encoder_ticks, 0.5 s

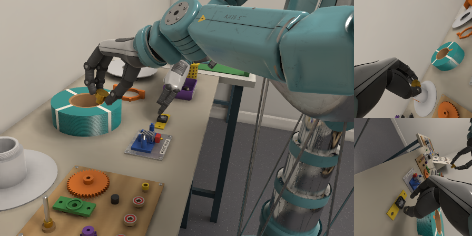R joints 35 47 -74 107 32 -34 -14, 391 -137 48, 34 -9 -94, 26 97 0, 16, tips 15 25 125, 15 69 126, 6 43 74. L joints 59 47 -80 109 20 -36 42, 519 121 198, 36 -10 -93, -70 62 -34, 18, tips 15 -30 125, 21 -63 125, 4 -63 126. Torso joints 417. Base. Camera 446 686 450, -10 -88 -46, -99 7 9
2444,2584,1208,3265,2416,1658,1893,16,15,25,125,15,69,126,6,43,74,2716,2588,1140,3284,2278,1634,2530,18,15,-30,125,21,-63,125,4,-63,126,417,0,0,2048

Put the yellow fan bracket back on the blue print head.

2433,2577,1208,3252,2408,1665,1897,22,15,21,125,15,73,126,6,44,74,2716,2588,1140,3284,2279,1634,2530,3,16,-43,121,21,-55,122,4,-58,124,417,0,0,2048
